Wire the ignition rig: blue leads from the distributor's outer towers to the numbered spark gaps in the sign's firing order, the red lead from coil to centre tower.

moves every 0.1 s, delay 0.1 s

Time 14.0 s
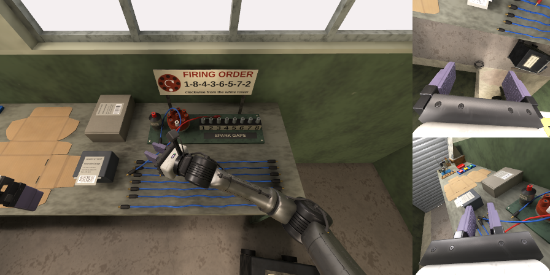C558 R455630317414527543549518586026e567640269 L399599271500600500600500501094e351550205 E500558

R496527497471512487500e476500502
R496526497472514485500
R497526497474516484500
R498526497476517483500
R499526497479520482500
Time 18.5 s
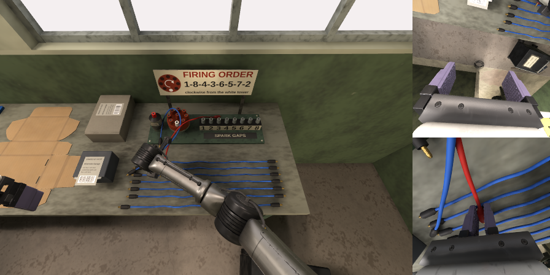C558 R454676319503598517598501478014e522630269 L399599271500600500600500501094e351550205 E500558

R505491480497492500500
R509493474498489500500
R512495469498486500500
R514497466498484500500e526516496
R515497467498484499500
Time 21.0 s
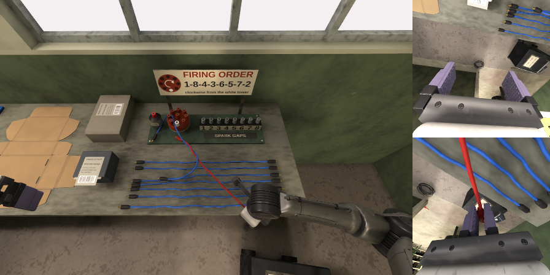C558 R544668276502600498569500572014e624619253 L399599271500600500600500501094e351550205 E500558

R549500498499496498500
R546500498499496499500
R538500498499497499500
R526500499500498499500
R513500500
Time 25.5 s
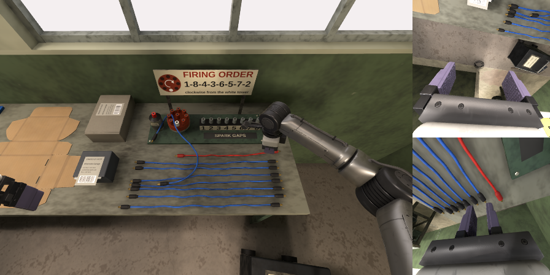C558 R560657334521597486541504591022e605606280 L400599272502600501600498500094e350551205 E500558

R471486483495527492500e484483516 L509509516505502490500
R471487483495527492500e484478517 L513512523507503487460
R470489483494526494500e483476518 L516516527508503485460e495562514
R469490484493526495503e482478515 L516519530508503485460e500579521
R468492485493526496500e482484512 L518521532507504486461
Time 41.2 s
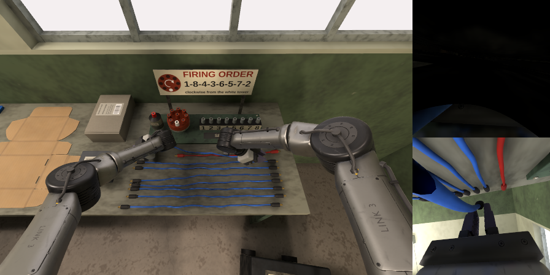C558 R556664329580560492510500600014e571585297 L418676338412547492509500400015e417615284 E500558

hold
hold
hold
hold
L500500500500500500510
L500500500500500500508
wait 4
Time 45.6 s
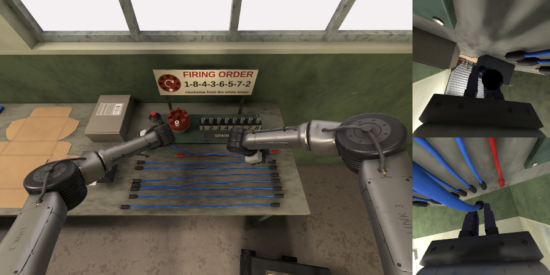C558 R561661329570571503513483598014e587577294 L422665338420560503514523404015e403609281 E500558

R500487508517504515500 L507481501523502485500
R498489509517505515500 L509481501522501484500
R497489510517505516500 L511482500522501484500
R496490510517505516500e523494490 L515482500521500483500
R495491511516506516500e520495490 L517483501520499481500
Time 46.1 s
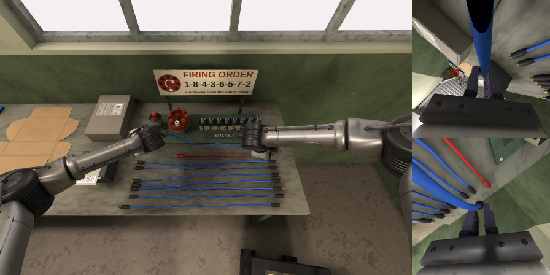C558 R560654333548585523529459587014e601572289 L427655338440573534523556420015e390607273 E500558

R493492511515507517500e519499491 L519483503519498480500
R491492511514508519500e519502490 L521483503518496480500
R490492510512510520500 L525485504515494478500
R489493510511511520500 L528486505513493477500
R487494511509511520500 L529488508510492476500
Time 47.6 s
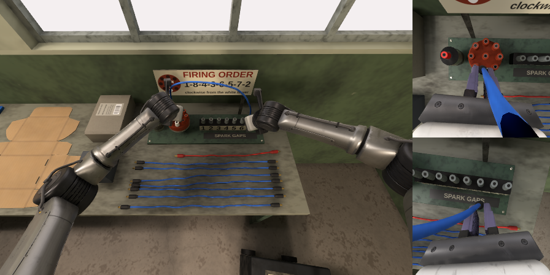C558 R544649362488586549596496529014e605586285 L466642370497584554599510491015e418615283 E500558

R496509522e482504509 L502508526
R496510521 L500509522
R495509517500500500500 L501508519
R497505510 L500505511
hold
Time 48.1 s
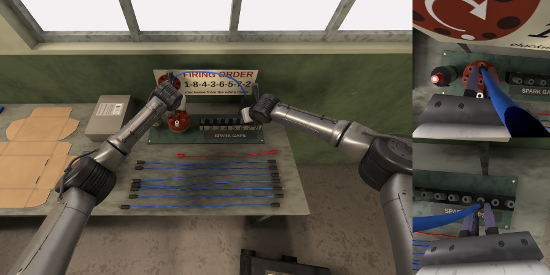C558 R542654373487586549596499527014e596588289 L467647382498584554600507493015e427612287 E500558

hold
hold
hold
hold
hold
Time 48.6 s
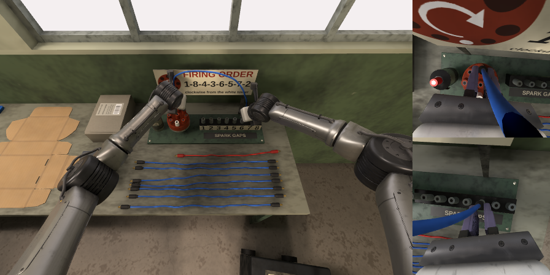C558 R542654373487586550596499527014e596588289 L467647382497584554599508493015e427612287 E500558

hold
R500503500 L500504500
R499507500 L500509500
R499508499 L500510500
R500508499 L500508500
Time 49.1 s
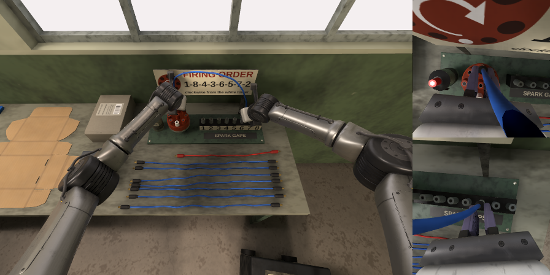C558 R542656373487586549596499527014e596590289 L467649382497584554599508493015e427613287 E500558

R501509500 L500508500
R500511499 L500510499
R501511498 L500511498
R501512497 L500511497
R502512496 L500511496
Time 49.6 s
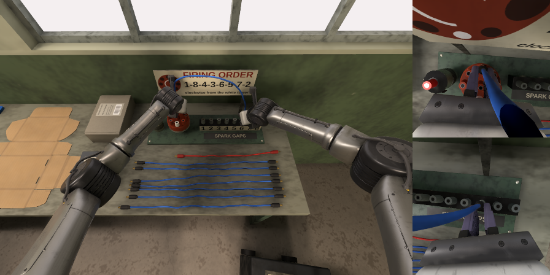C558 R542658373486585551596499527014e596592289 L467652382497583555599508493015e427615286 E500558

R502512495
L500509496498500500500
hold
hold
hold
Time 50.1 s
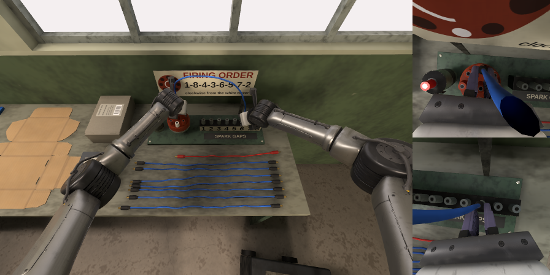C558 R542659373486585551596499527014e596592288 L467653382498583556599507493015e427615285 E500558

hold
R501505497 L500504498
R501500499 L500500500
R501499499
L500499500
hold
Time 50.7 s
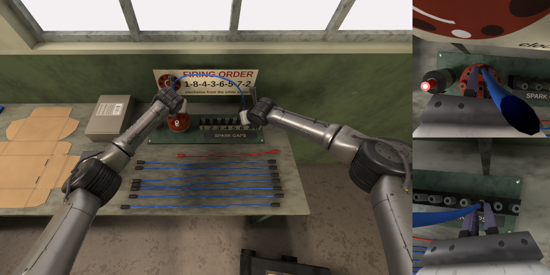C558 R542659373487586550596499527014e595592289 L467652382498584554599507493015e428614286 E500558

hold
R500500500500500500500
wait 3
R500500500500500500510 L500500500500500500510
R500500500500500500505 L500500500500500500505
hold
hold
R501497498 L500497498
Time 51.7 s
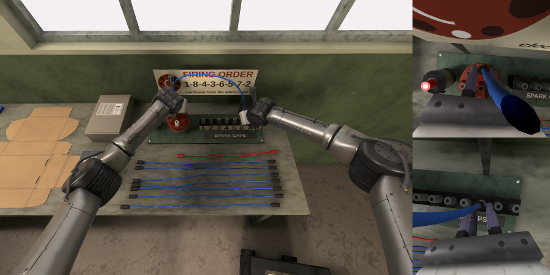C558 R542659373487586550596499527023e595592289 L467652383498584554599507493024e428614286 E500558

R502490493 L500491493
R504484486499499498500 L500485485499501501500
R507480475497497495500 L501481474496504504500
R510481465494494492500 L498482464492507508500
R511486458490490487500 L492488456488510512500
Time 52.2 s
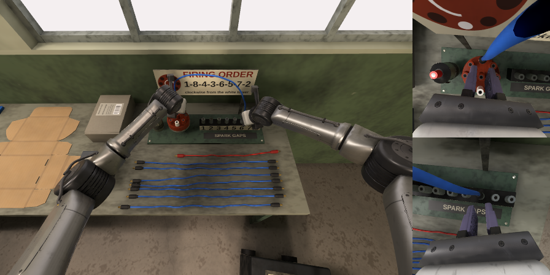C558 R544651365489588547595495530019e604585286 L467645374496586551599511489020e420615284 E500558

R511492456487488484500e512478496 L486495452485512514500
R510497459486487483500 L480500454483513516500
R510501462486487482500 L478504456483514517500
R510503463485487482500 L477506457483514517500e478494494
R510503463485487481500 L476507457482514517500e479493494
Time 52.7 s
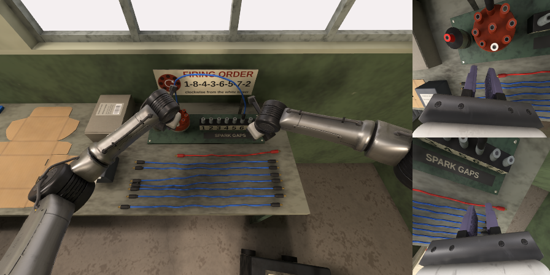C558 R550648343509596526582478553019e608577285 L459644350481594529587530461020e408613281 E500558

R509503463485487481500 L476506458482514517500e478486497
R509502463486486481500 L477505457483514517500e476476500
R510501463486486481500 L476505457483514517500e476469501
R510501463485487482500 L475505458482514517500e481467502
R510501464485487482500 L476504458482514517500e485467503
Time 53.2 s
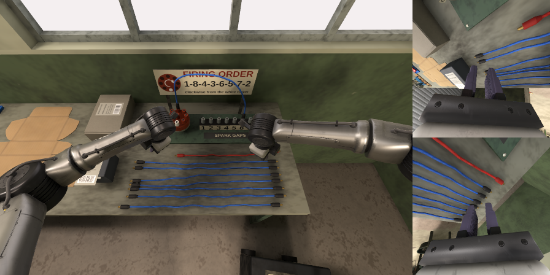C558 R556649323538592508556470578019e604572287 L446647327456590509562537431020e396601280 E500558

R510501465485486481500 L476504458483514517500e489467504
R510501465486487481500 L476505458483514516500e493469504
R509503466486487482500 L476505459482514516500e497470505
R509506466486487483500 L477508459482514517500e505473508
R509510467487488483500 L478513461484513517500e511478510
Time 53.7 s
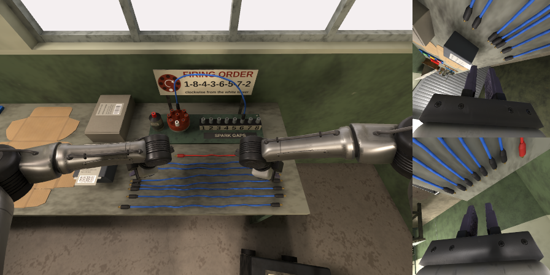C558 R561650305566575499525479594019e597572291 L434649304432573498530525408020e393585283 E500558

R509515468488489483500 L481518464485512515500e514487510
R508521470489489485500 L483522468487510512500e518496510
R507526473490491487500 L485526471489509511500
R506526478492493490500 L488526475490507510500
R504521483494495492500 L492522480492506507500
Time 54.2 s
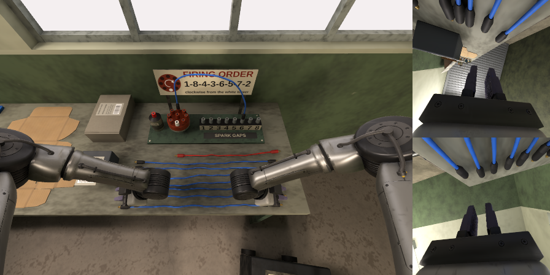C558 R566661289584554501503495600019e588583293 L425660287416554498507506400020e400586287 E500558

R503515489496496495500 L495515488495504504500
R501507496498498498500 L497507495498502502500
hold
hold
R500500500
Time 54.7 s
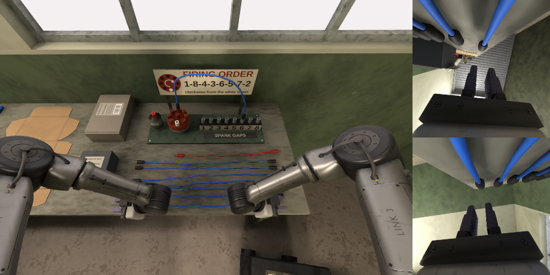C558 R567666285588548502498500600019e585588294 L423666282413549499502500400020e402589287 E500558

hold
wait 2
R500506502 L500506502
R500511503 L500512503
R500513503 L500514503
R499513502 L500514502500499500500
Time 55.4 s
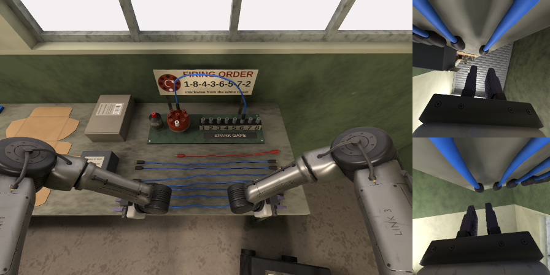C558 R567669286587548502498500600019e584590293 L423669283413549499502500400020e403592287 E500558

R499512501e494507500 L500512501
R500511500e495506500 L501510501
R501510500e496505500 L501510500
R500509500e497507499 L500509500
Re499505499 L500505500
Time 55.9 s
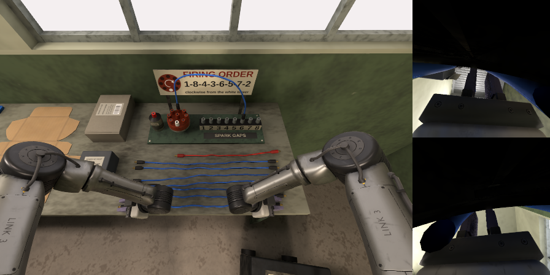C558 R567675286588548502498500600019e582594293 L423675283413549498503500400020e405596286 E500558

hold
hold
R501500500500500500481 L500500500500500500481
hold
hold
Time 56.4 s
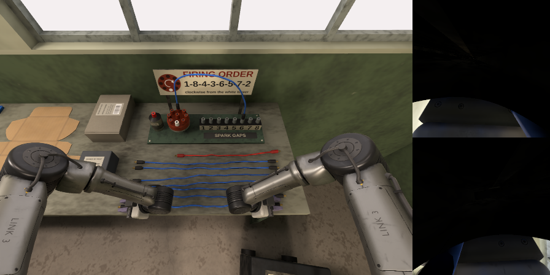C558 R567676286587548502498500600015e582594293 L423676283413549498503500400020e405596286 E500558

hold
hold
hold
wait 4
R499491500501500501500 L500491500501500499500
R499482502502500502500 L500482502502500498500
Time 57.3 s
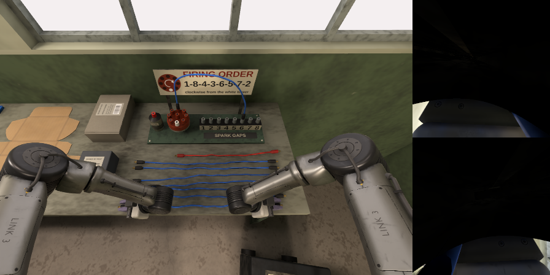C558 R567675286587549502498500600014e583593293 L423676283413549498502500400014e404595286 E500558

R498481506507501507500 L500478507508500494500
R498484510512502511500 L501479512514499489500
R496485513516502515500 L502480515518499485500
R495486515517502517500 L503480518520498482500e476475490
R493485518518503519500 L504479523520498481500
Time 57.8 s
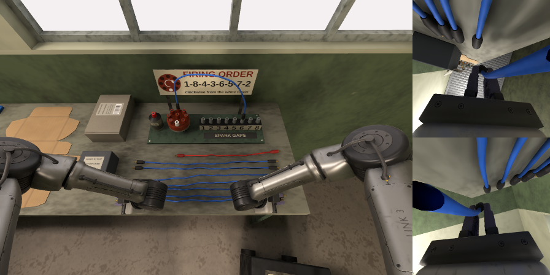C558 R565666291577563511502480598014e593583292 L423664289423563510506522403014e393583283 E500558

R491485522518504519500e523481492 L505479527520497481500
R489485525518505519500e520484492 L507480529520496481500
R487485527517506520500e520486491 L508481532520496480500
R485485530516507521500 L510481536518495479500
R484485533516507521500 L512481539517493478500
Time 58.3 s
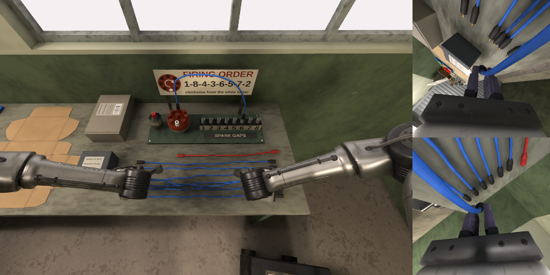C558 R559658304552581529523454586014e604575287 L427654304448579533526551418014e381575275 E500558

R481487536515509521500 L513483542515492478500
R478488539513510522500 L515483544513491477500
R476489542510511523500 L517485546511490476500
R473490544509512524500e499505501 L520487547509489476500e503502502
R468493544507514524500e491507505 L525490545507487476500e511503510
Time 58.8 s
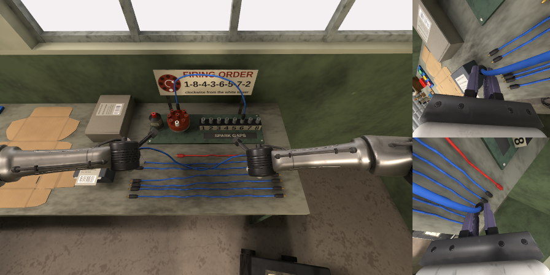C558 R548652324524588541558453567014e607576285 L435645328476585547561551439014e379575273 E500558

R464495545506515524500e483511509 L529492542504486475500
R460497547504516523500 L532496539502486476500
R458499547502516522500 L534499538500485477500
R460501547501516521500 L533501544499485478500
R465502546501515519500 L528502551498487480500
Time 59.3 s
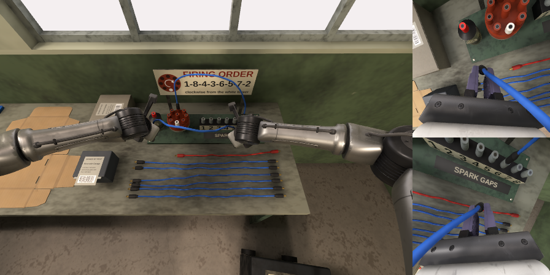C558 R527649349499589545589480542014e594584291 L451641350501588548590520462014e389580281 E500558

R475504539501511514500e471513509 L520503549498490485500e535511519
R484505530501507509500 L513505542499493491500e532508516
R489508524500503505500 L510508533499496495500e529508513
R492511522500502502500 L508511525
R493511521 L506511521
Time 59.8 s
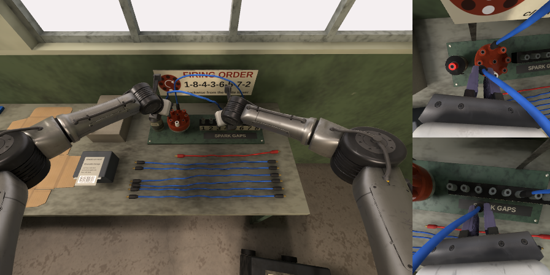C558 R517652367488588547596498528014e580590294 L459644373512587547597500475014e405586289 E500558

R494510518 L505511517
R497506510 L504507510
hold
hold
hold
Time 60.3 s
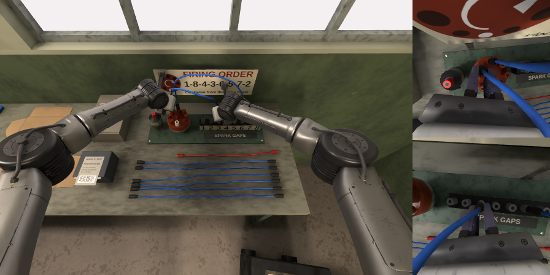C558 R515655373488588547596498527014e575592295 L460647379512587547597500475014e411588291 E500558

hold
hold
hold
R499502500 L499503500
R498504501 L499506501
R498506500 L500507500
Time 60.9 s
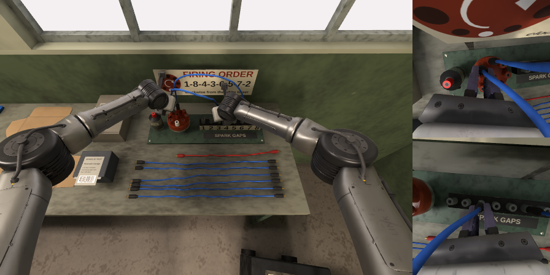C558 R515656374489588547596498527014e574593295 L460648380512587547597500475014e412589291 E500558

R499507500 L500507500
R500509499 L499510499
R500512499 L499512499
R500514497 L499513497
R501514496 L499514496
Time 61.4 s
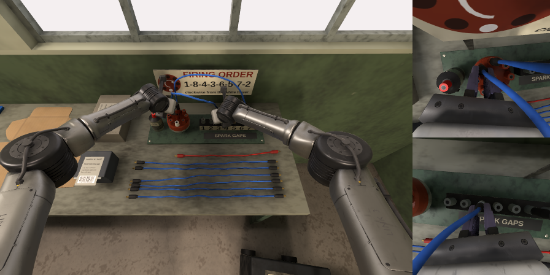C558 R514659373488587548596498527014e574595294 L460652379513587548597500475014e412591290 E500558

R501513495 L498514495
R501513495
L498513495
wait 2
R501512495 L499512495
R500506497 L499506497
